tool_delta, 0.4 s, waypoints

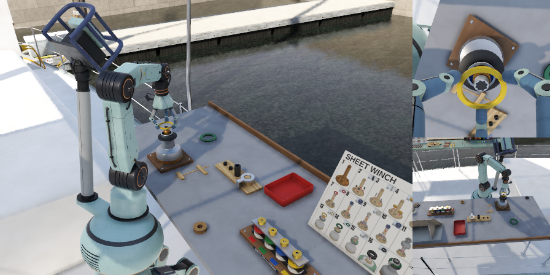R -224 745 1482, 0 100 0, 87 0 50, 64, tips 0 -39 146, 35 20 146, -35 21 146. Base. Camera 941, -2 49 87, 100 5 0

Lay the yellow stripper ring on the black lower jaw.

R502498527499501501485t500508499i490492498m511494497 B500500500
